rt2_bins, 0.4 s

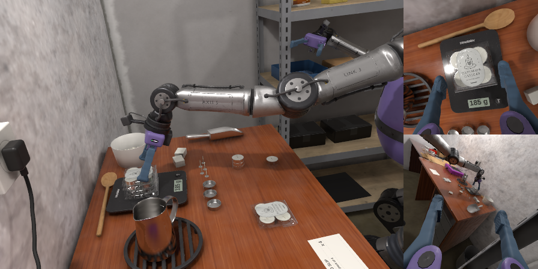R 495 -110 256, -2 100 -7, 96 4 26, 100. L 618 710 94, 30 30 -90, 71 -70 1, 100. Camera -30 1200 541, 59 -69 -42, -78 -62 -10

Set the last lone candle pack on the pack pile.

0 128 128 128 128 128 128 0 89 116 143 128 128 128 0
